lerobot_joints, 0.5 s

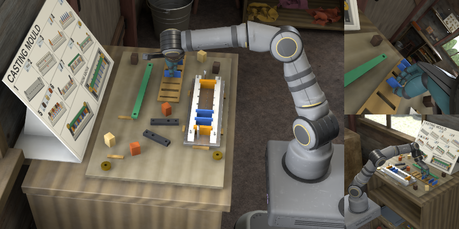R joints 52 29 53 82 -60 85 98, 490 -208 44, 0 0 -100, -3 -100 0, 13, tips 13 26 105, 20 52 105, 6 52 105. Torso joints 359. Base. Camera 360 1114 1112, 7 -72 -69, -100 -9 -1
{"j1.pos": 52.2, "j2.pos": 28.6, "j3.pos": 53.4, "j4.pos": 82.0, "j5.pos": -60.0, "j6.pos": 84.6, "j7.pos": 98.0, "grip.pos": 17, "thumb_x.pos": 12.6, "thumb_y.pos": 26.2, "thumb_z.pos": 104.8, "index_x.pos": 20.3, "index_y.pos": 52.1, "index_z.pos": 105.3, "middle_x.pos": 5.8, "middle_y.pos": 52.3, "middle_z.pos": 105.2, "t1.pos": 359.3, "forward.pos": 0.0, "left.pos": 0.0, "turn_left.pos": 0.0}

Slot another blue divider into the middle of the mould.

{"j1.pos": 52.3, "j2.pos": 28.5, "j3.pos": 53.4, "j4.pos": 82.1, "j5.pos": -59.9, "j6.pos": 84.6, "j7.pos": 98.1, "grip.pos": 0, "thumb_x.pos": 12.6, "thumb_y.pos": 34.4, "thumb_z.pos": 104.9, "index_x.pos": 20.4, "index_y.pos": 43.6, "index_z.pos": 105.4, "middle_x.pos": 5.8, "middle_y.pos": 44.1, "middle_z.pos": 105.4, "t1.pos": 359.3, "forward.pos": 0.0, "left.pos": -0.1, "turn_left.pos": 0.0}
